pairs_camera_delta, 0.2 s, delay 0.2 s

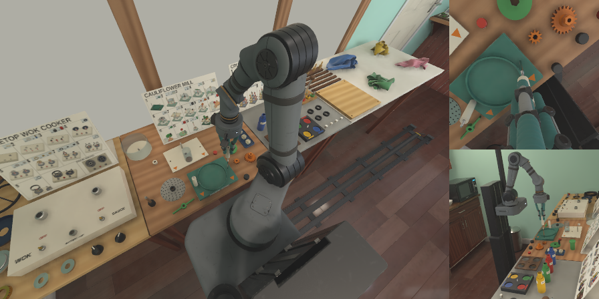R 15 1 782, -1 57 82, 85 -42 30, 18. Base. Head -31 55. Camera 838, 0 -57 -82

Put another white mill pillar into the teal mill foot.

position x=+1 y=+18 z=+27 rotation rx=+0.1 ry=+0.4 rz=-0.2 grip=-10 | base forward=+0 left=+0 turn_left=+0.0 | head pan=+0.1 tilt=+0.0
